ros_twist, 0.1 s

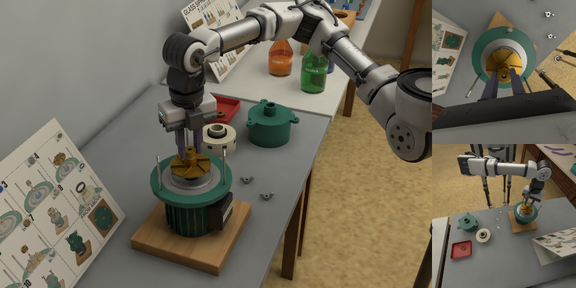R 684 142 243, 0 -1 -100, -65 -76 1, 26. Base. Camera 296 899 845, 33 -75 -57, -92 -39 -1

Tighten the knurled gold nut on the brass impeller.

twist: {linear: {x: 0.000, y: 0.000, z: 0.000}, angular: {x: -0.01, y: -0.01, z: -2.14}}
gripper: {position: 0.000}
cmd_vel: {linear: {x: 0.000, y: 0.000}, angular: {z: 0.00}}
